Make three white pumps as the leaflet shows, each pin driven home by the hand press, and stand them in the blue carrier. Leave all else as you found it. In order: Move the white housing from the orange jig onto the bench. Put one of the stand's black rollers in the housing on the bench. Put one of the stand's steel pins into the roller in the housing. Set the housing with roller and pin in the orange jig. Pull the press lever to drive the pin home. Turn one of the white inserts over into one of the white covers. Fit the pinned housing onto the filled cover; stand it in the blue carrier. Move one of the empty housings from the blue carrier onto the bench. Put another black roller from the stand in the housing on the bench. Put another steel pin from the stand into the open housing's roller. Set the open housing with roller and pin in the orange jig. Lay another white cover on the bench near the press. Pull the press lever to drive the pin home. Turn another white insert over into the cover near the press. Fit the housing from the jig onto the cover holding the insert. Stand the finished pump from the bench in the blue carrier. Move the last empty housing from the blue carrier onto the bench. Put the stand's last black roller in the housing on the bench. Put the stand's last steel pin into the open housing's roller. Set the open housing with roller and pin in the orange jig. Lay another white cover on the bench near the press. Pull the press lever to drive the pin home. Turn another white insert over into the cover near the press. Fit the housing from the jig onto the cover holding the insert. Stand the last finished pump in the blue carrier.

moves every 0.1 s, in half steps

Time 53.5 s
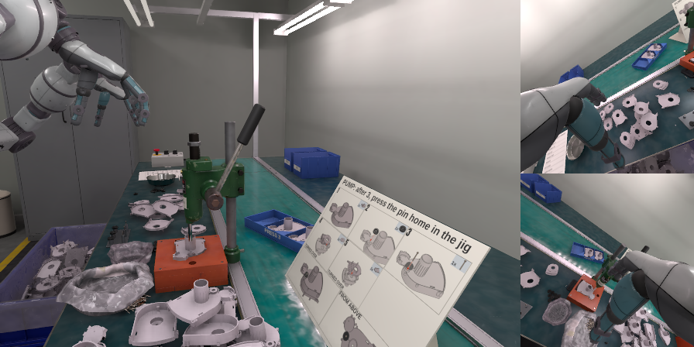C514 R408517452500600500597500526119t521486652i530630654m506630655e401491334 L358530580499600499404499470119t521514652i530370654m506370654e245545596

L510524499494490500500e508520500
L513528496492490500500e511526500
L516532496490488501500e511524500
L519534493489486500500e516524499
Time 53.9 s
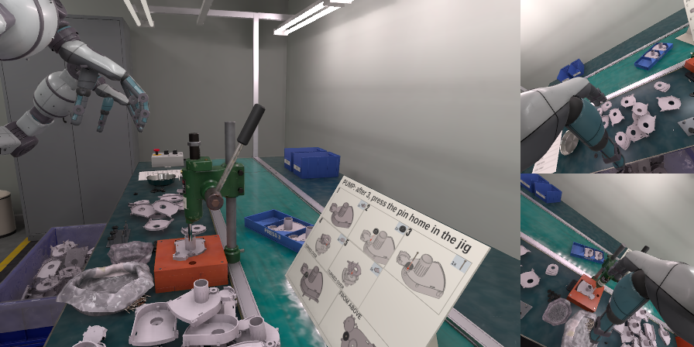C514 R408517452500600500597500526119t521486652i530630654m506630655e401491334 L361536579500600492407497463119t521514652i530370654m506370654e247549596

L522538491489484500500e518528499
L524540488489482500500e521532499
L527544482489480500500e524534499
L532546478489480500500e531534498
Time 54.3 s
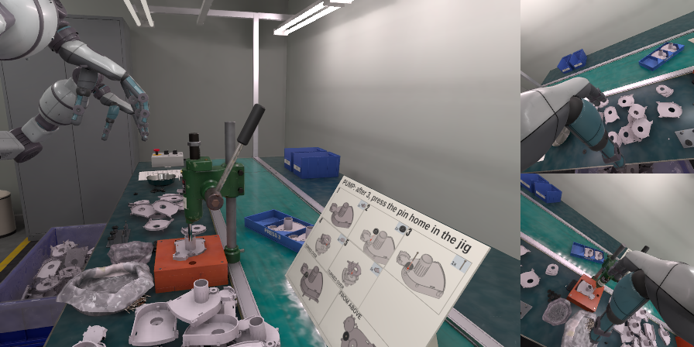C514 R408517452500600500597500526119t521486652i530630654m506630655e401491334 L366544576501599484413493452119t521514652i530370654m506370654e251555596

L536548474487480501500e533536500
L539546471486480500500e537536498
L543546467487480498500e541536497
L547546459487480498500e545538496
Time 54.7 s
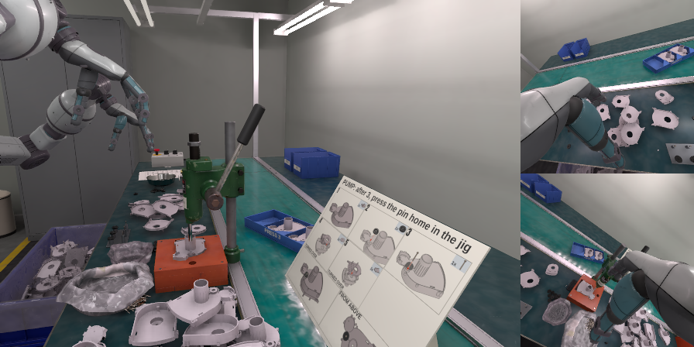C514 R408517452500600500597500526119t521486652i530630654m506630655e401491334 L373552571504597477419489442119t521514652i530370654m506370654e258562595

L550544453487480498500e551534496
L553542448487480498500
L556538442489480497500e562528493
L557536438492480497500e562524493
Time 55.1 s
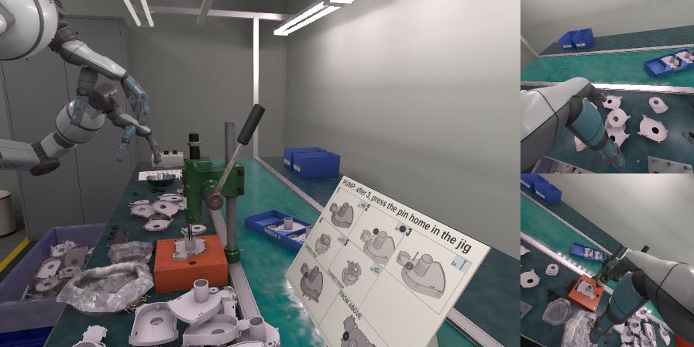C514 R408517452500600500597500526119t521486652i530630654m506630655e401491334 L383561560508595469428484432119t521514652i530370654m506370654e270569594

L557532432492480497500e565518494
L556528428493482496500e571514491
L556524422493482493500e570512489
L555520421493484493500e570506489
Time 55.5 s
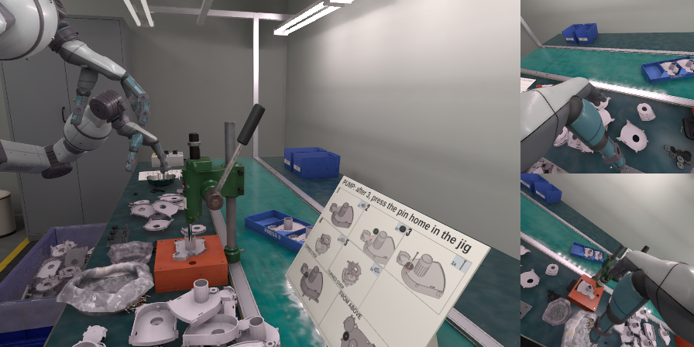C514 R408517452500600500597500526119t521486652i530630654m506630655e401491334 L396567544517592466438483423119t521514652i530370654m506370654e284572592

L552516418495484491500e570500489
L549512418496484493500e572496489
L546510418497486491500e573492487
L542506419499486490500e573486487
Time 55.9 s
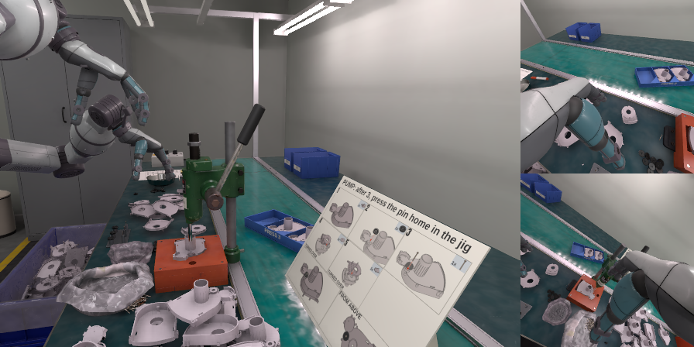C514 R408517452500600500597500526119t521486652i530630654m506630655e401491334 L406570528525590466446484417119t521514652i530370654m506370654e299571590

L539504419499488490500e571482485
L535500420499488487500e568474485
L531498425499488487500e564474484
L526498429500490489500e561472483
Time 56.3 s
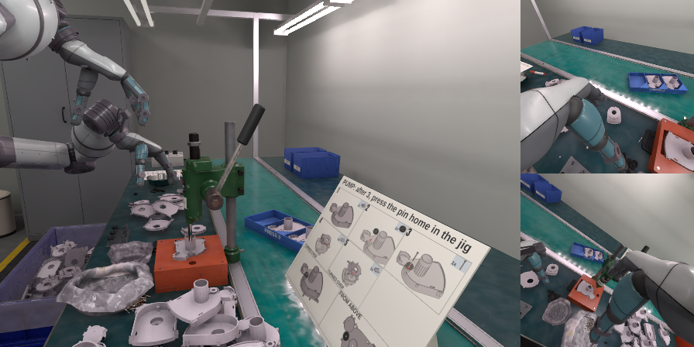C514 R408517452500600500597500526119t521486652i530630654m506630655e401491335 L414570512536588468452488413119t521514652i530370654m506370654e313567587

L523498431500492489500e560470482
L520496437502492487500e553468486
L516496441502492487500e550466483
L513494447502492487500e546466484
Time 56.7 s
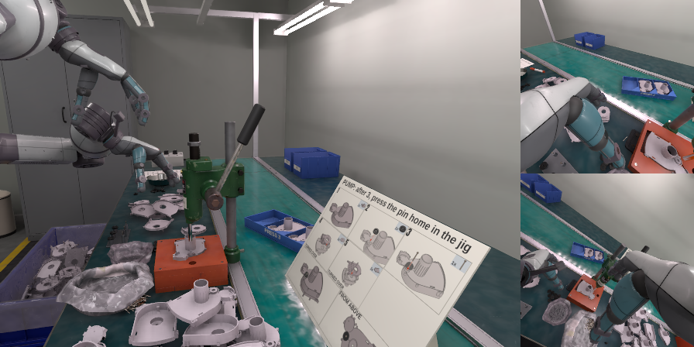C514 R408517452500600500597500526119t521486652i530630654m506630655e401491334 L418569500545585471457493410119t521514652i530370654m506370654e325560583

L510496452502494487500e540468484
L508496456500494489500e536470488
L507496463500496489500e530468488
L505496468502496490500e530472485
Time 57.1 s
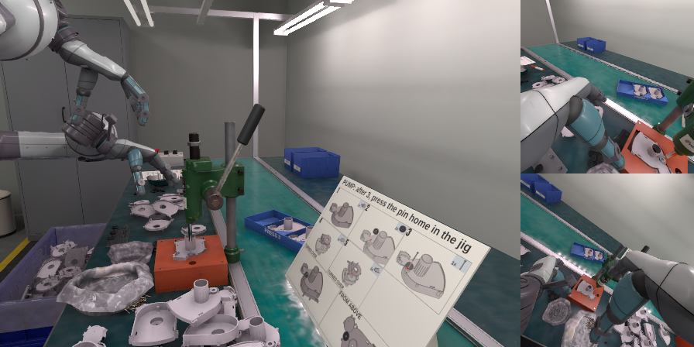C514 R408517452500600500597500526119t521486652i530630654m506630655e401491334 L420568492553581474460497409119t521514652i530370654m506370654e332554580

L505496473500496492500e524474488
L504496477502496493500e522478491
L502498482500498494500e516480493
L502498484502500496500e513486493
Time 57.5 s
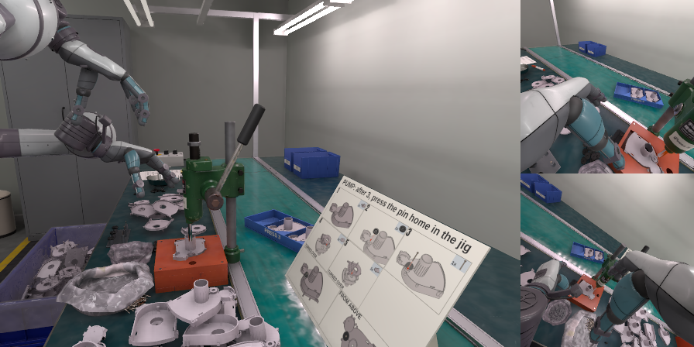C514 R408517452500600500597500526119t521486652i530630654m506630655e401491334 L421567488557578476462499408119t521514652i530370654m506370654e337549577

L502498490500500497500e509488495
L500498494e506494495
Le501498499
hold
L500502500
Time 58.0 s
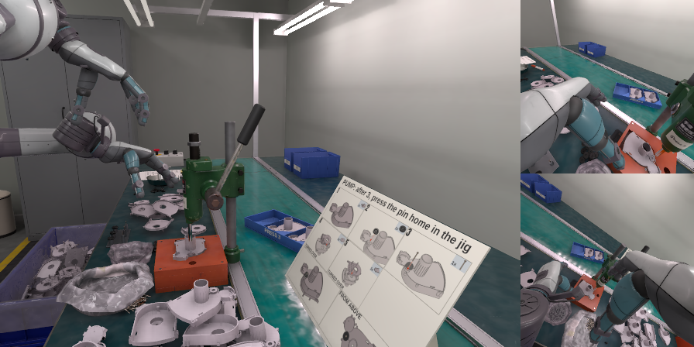C514 R408517452500600500597500526119t521486652i530630654m506630655e401491334 L421567487558578476462500408119t521514652i530370654m506370654e338548577

hold
hold
hold
Li501500500
Li502500500m501500500
Li503500500m503500500
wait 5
L509494495t500498501i501505501m500503500
L519492491t500494501i501509501m500506500
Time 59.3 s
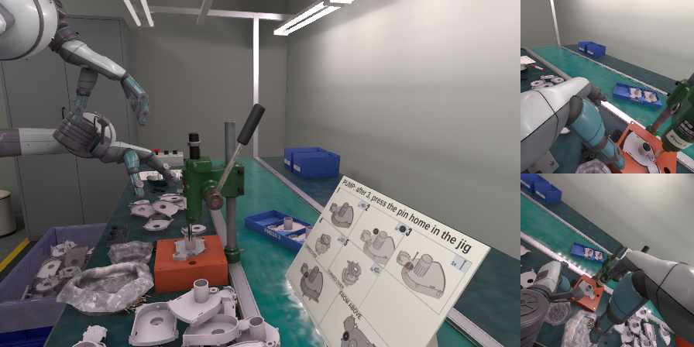C514 R408517452500600500597500526119t521486652i530630654m506630655e401491334 L421567486558578476462500408119t521513652i533372654m509371654e338548577

L527500485501500501500t500491501i500511500m500509500
L532514481501502501500t500489501i500510500m500510500
L530526477501502501500t500489501i500509500m500511500e528506477
L531530474i500510500m500511500
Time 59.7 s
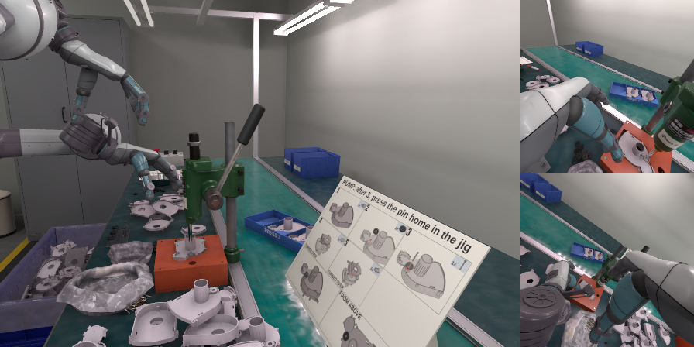C514 R408517451500600500597500526119t521486652i530630654m506630655e401491334 L426568483557579476461500408100t522503654i534385655m509381654e343549573

L526532473i500510500m500510500
L524534470t500499498i500511500m501510500
L521534470t500495499i500511500m501510500
L519532468t500492499i500505500m500511500e526512475
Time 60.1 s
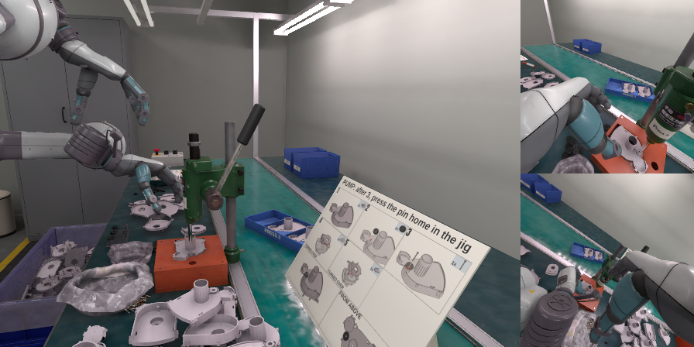C514 R408517452500600500597500526119t521486652i530630654m506630655e401491334 L432576477556579476461500408076t522495653i534401655m509397654e349552568

L519532468t500490500i500505500m500505500
L519534468t500490500m500505500
L521534470500498497500t500489500
L521534470t500495500i500503500m500504500
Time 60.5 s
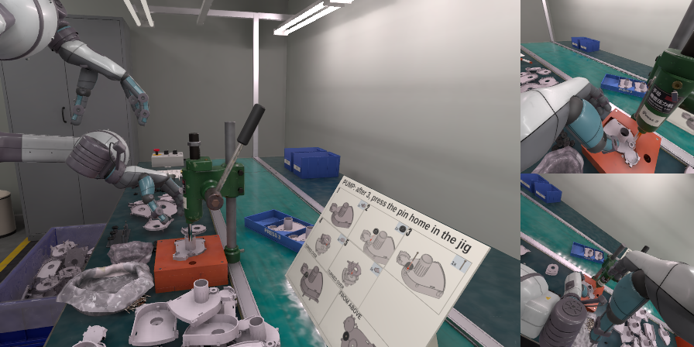C514 R408517452500600500597500526119t521486652i530630654m506630655e401491334 L436582471557579476461500408057t522482653i534405655m509404654e354556562

L519532474t501481497i499511498m499511497
L518528478499500499500t500499500i500499500m500501500e515514481
L516524485t499502501i500496501m500497501e510506488
L513520490499498499500i501494501e509508489
